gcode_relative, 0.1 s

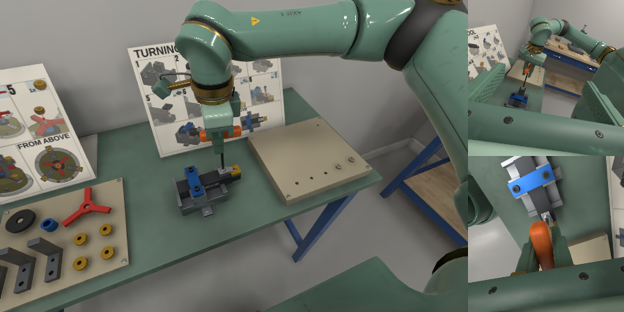R 439 -111 145, 0 0 -100, 99 -16 0, 17. L 393 228 355, 5 -100 -7, -99 -5 12, 110. Base. Head -21 50. Camera 130 -28 482, 60 -23 -76, -36 -93 0

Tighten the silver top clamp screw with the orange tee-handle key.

T1 G91 G1 X0.4 Y0.0 Z-0.2 A0.1 B0.2 C-4.3 S0.0
